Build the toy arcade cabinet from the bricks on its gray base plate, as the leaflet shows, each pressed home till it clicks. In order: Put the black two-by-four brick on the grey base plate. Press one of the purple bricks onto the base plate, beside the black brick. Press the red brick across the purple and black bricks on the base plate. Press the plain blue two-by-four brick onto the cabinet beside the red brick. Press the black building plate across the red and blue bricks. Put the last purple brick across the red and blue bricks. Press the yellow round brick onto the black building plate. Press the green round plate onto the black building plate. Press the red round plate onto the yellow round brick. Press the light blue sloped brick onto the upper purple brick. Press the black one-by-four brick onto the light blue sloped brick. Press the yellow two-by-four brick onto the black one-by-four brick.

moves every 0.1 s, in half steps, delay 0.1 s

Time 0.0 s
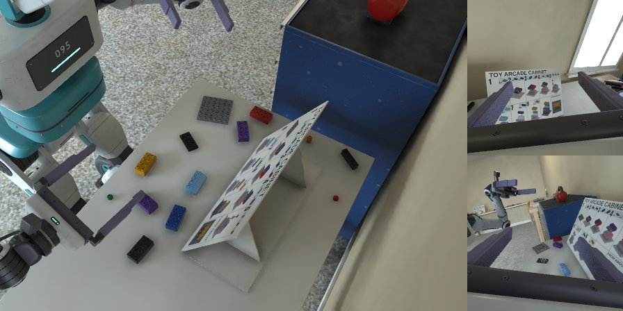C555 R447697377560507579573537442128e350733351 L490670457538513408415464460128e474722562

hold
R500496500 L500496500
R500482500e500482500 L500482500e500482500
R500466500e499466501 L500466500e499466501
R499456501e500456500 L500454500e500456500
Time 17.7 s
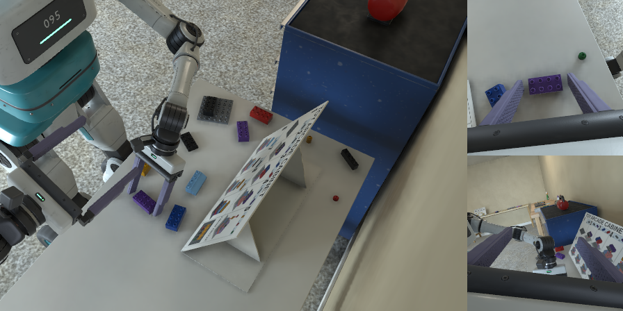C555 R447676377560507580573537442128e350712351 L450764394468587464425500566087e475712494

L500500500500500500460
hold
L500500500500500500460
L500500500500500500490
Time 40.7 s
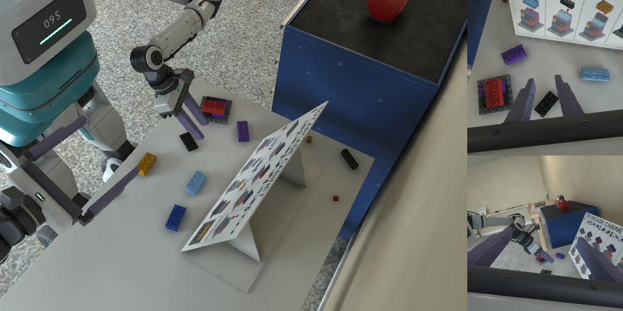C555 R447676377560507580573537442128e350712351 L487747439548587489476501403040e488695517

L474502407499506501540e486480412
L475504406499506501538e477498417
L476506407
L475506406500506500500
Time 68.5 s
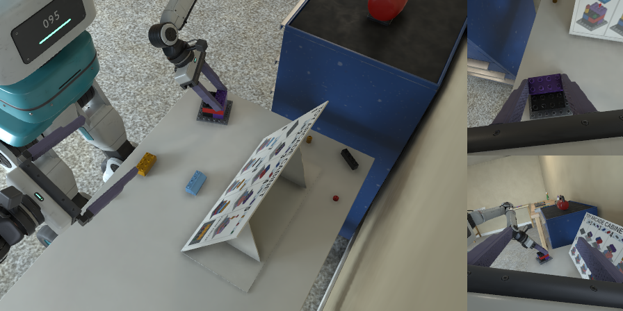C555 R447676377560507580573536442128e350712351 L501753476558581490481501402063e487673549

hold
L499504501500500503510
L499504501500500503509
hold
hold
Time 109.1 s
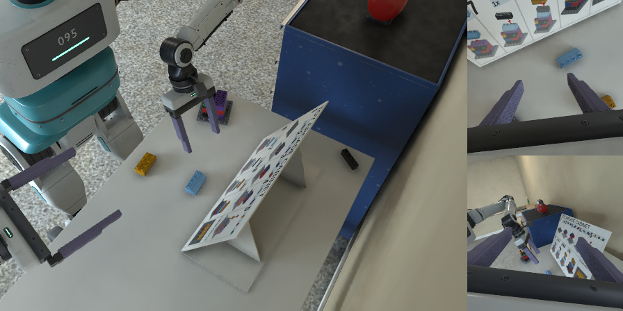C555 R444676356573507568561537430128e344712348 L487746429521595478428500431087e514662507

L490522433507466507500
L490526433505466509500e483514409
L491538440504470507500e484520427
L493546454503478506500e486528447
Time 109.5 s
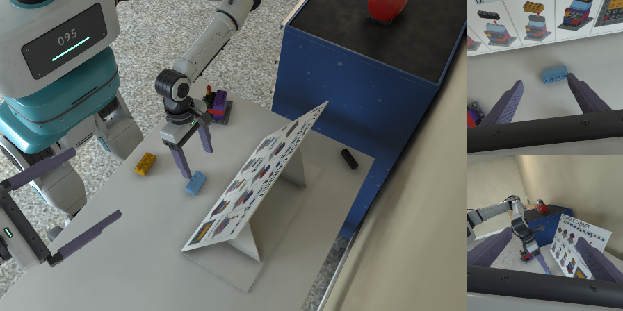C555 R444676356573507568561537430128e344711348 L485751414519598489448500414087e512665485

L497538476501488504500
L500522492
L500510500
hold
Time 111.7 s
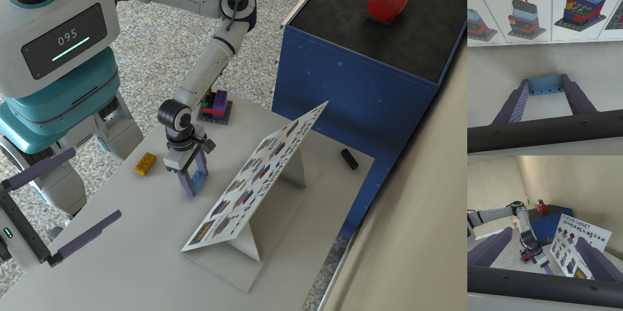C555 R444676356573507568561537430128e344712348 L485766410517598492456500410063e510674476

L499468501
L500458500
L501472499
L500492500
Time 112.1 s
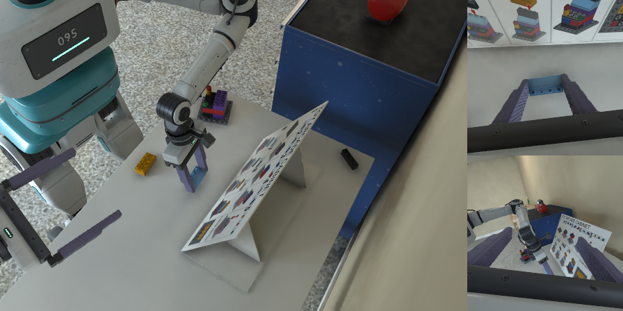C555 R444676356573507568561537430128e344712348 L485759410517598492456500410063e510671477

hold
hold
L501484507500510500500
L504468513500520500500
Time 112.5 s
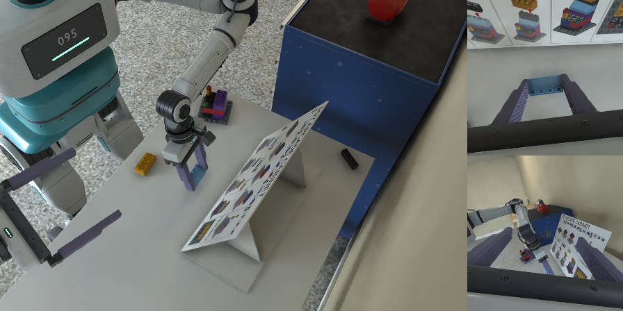C555 R444676356573507568561537430128e344712348 L485758410517598492455500411063e510670477

L505466520500526500500e510472534
L506472527500532500500e511472544
L506478527500536500500
L506482527501538501500
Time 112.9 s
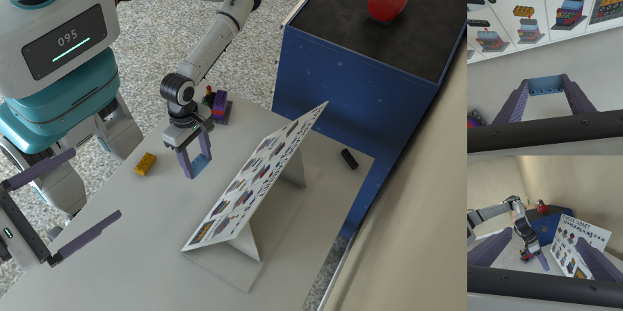C555 R444676356573507568561537430128e344712348 L486751415515598488436500423063e512665485

L506484527501536501500
L505486528500536500500
L505488528500536500500
L506490527500536500500
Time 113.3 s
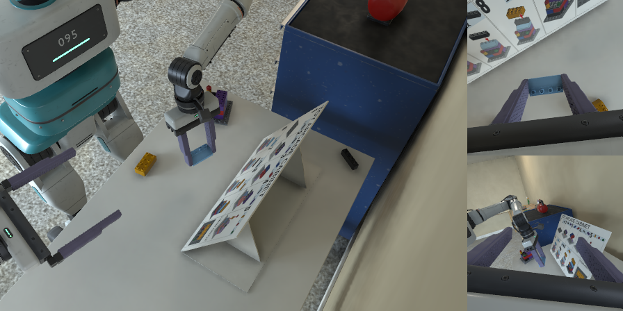C555 R444676356573507568561537430128e344712348 L487747421511598484417500444063e514663495

L506490527500536500500
L506490527501536501500
L505490528501536501500
L505492528500536500500e497490544
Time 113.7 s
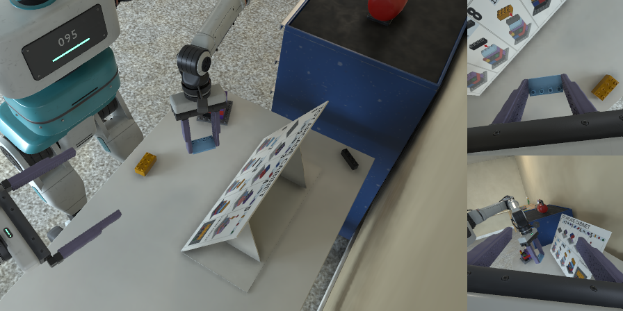C555 R444676356573507568561537430128e344712348 L488745427505598482405499469063e514663506

L506492527500536500500e497494544
L505492528501536499500e497500541
L506494530501536499500e494502538
L506494530500538500500e492500538
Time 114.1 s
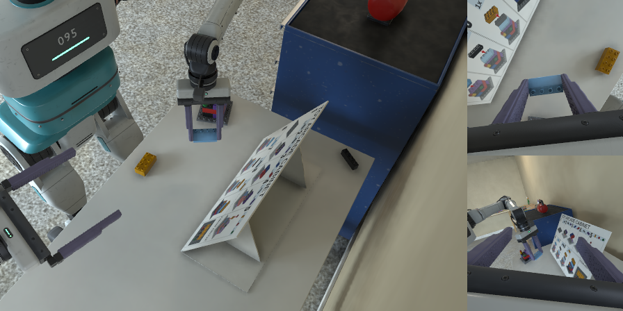C555 R444676356573507568561537430128e344711348 L490743434501598481400500496063e513662515

L506494530501538501500
L505494528500536500500
L506494527500536500500
L506494530500536500500
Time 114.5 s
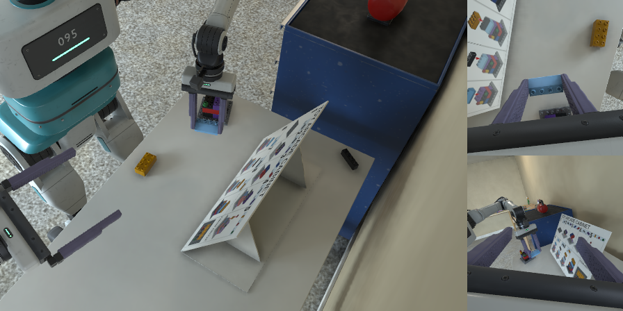C555 R444676356573507568561537430128e344712348 L491742440495598481403500525063e512663524

L506494530500536500500
L506496530501536499500
L506496530501536499500
L506496530501538501500
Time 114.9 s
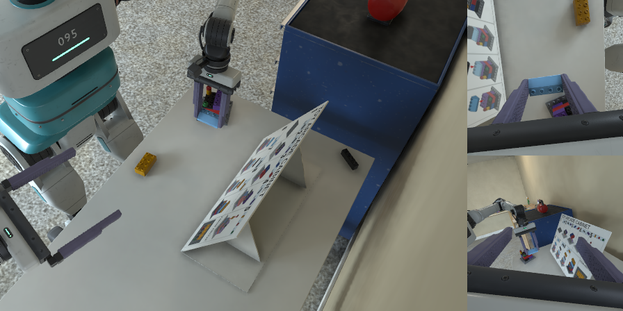C555 R444676356573507568561537430128e344712348 L492741447491598483414500550063e509664531

L506496530501538501500
L506498530500536500500
L506498530500536500500
L506498530500536500500
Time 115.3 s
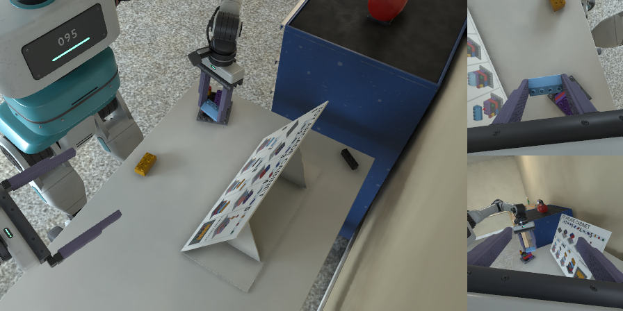C555 R444676356573507568561537430128e344712348 L493740454486598487431500573063e507665536

L506498530501536499500
L506498530501536499500
L507498531500538500500
L507498531500538500500
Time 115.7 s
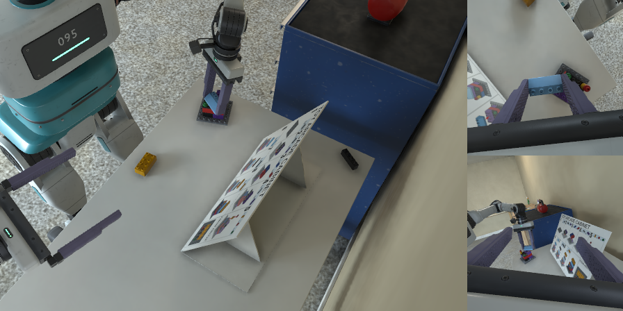C555 R444676356573507568561537430128e344712348 L495740459484598491451500587063e505666540

L507500531500536500500e491496514
L506500530501536501500
L506500530500536500500
L507502531501536499500
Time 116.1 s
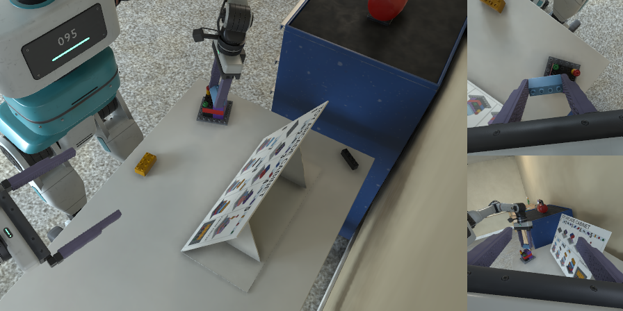C555 R444676356573507568561537430128e344712348 L496739467481598496481500598063e503666544

L507504531501536499500
L509506530500536500500
L508512526500534500500
L506516524500528500500
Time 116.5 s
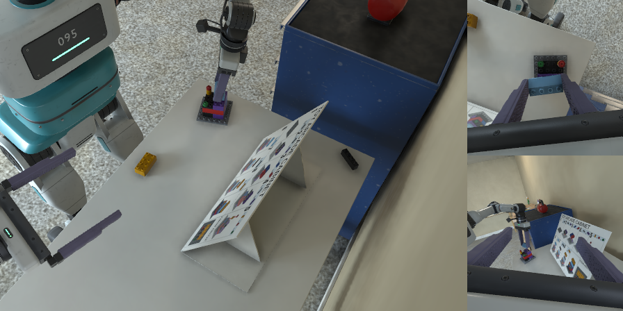C555 R444676356573507568561537430128e344712348 L498740474481598501509500600063e501668547

L502518514500516500500
L501518504
L500516500
L500514500
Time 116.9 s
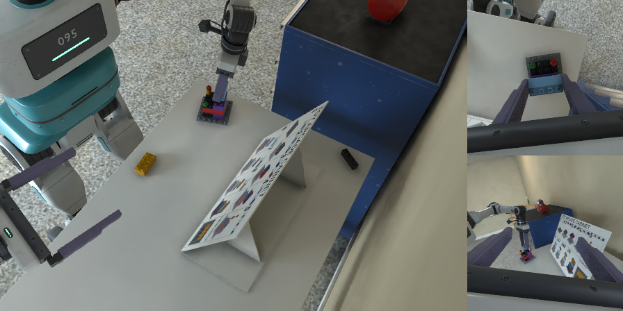C555 R444676356573507568561537430128e344712348 L499744476481598503519500598063e501669548

L500510500
L500506500
L500504500
hold
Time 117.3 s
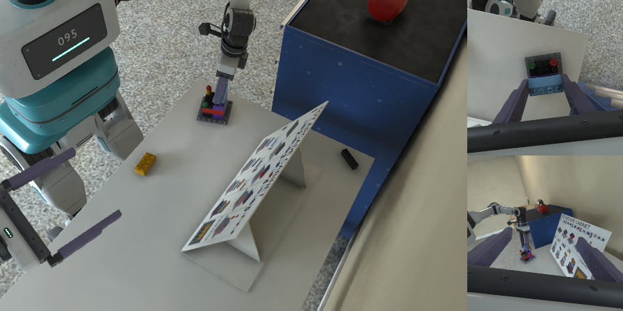C555 R444676356573507568561537430128e344712348 L499746477481598503519500598063e501669548

L500502500
hold
hold
hold
L500502497
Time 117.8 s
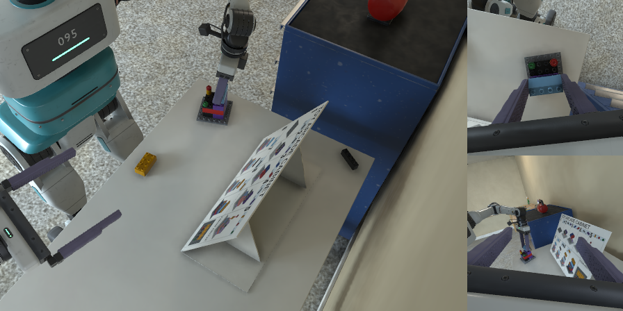C555 R444676356573507568561537430128e344712348 L499747477481598503519500598063e501669548

L500506497501500499500
L499508499
L500508500
L500510500
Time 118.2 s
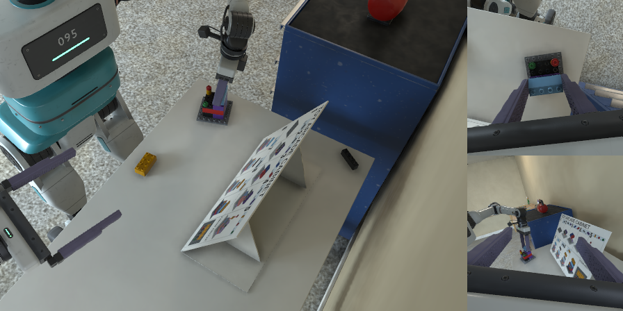C555 R444676356573507568561537430128e344712348 L498748476482598504519499598063e502669547

L500510500
L500512500
L500518500
L500522500
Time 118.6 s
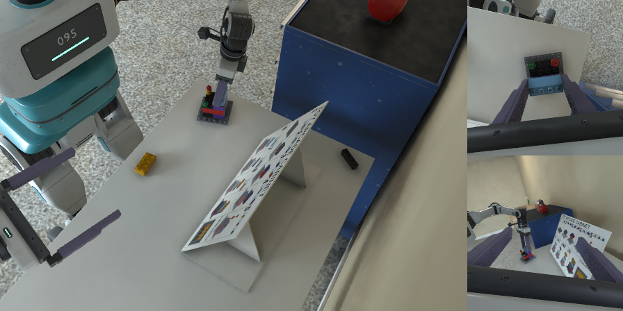C555 R444675356573507568561536430128e344712348 L498749476482598504519499598063e502670547

L500524500
L500520500
hold
L500512500
L500504500
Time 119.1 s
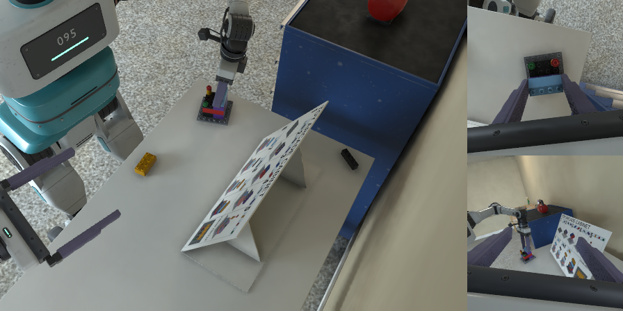C555 R444676356573507568561536430128e344712348 L499750476482598504519499598063e502670547

hold
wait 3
L500504500500500500510
L500504500500500500509
hold
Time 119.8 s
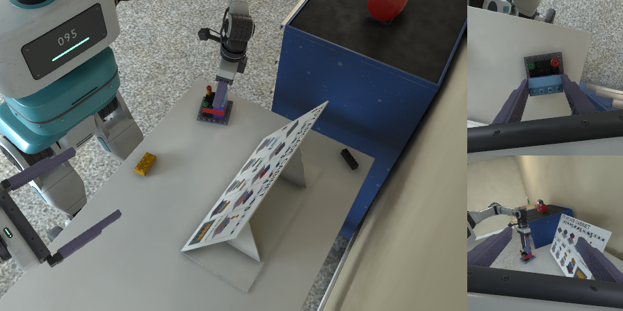C555 R444676356573507568561537430128e344712348 L499750476482598504519499598063e502670547

hold
L500502500
hold
L500484500
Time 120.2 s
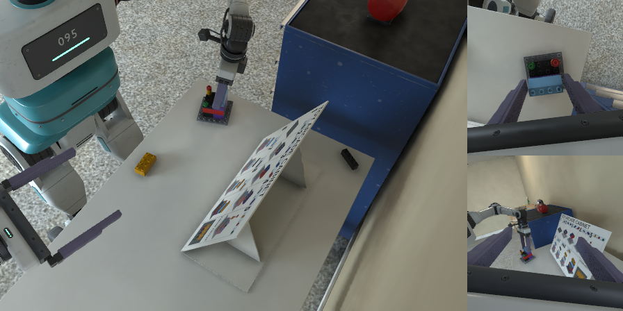C555 R444676356573507568561537430128e344712348 L499750476482598504519499598072e502670547

L500458500
L509438495500492503500
L527432485500480506500
L543432479501470507500e509480483
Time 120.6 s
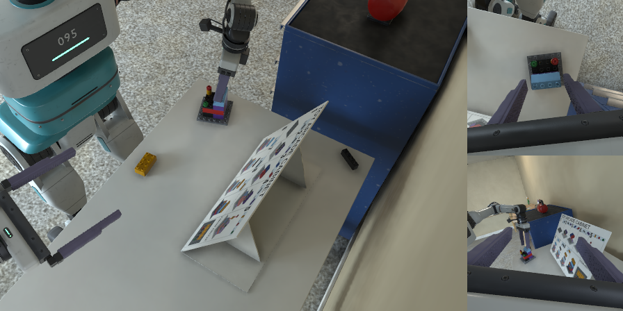C555 R444676356573507568561537430128e344712348 L500740475481598503514500599072e501669547

L548436475500466508500e511474479
L549440473500464508500e512480478
L550446475500462508500
L552454474500464508468
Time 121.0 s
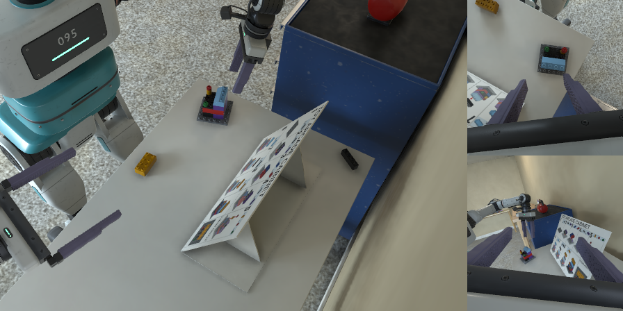C555 R444676356573507568561537430128e344712348 L511726470474597497488500599072e503664544

L551458472497464508500
L551462472497464508500
L553466472497464508500
L553472472496464507500
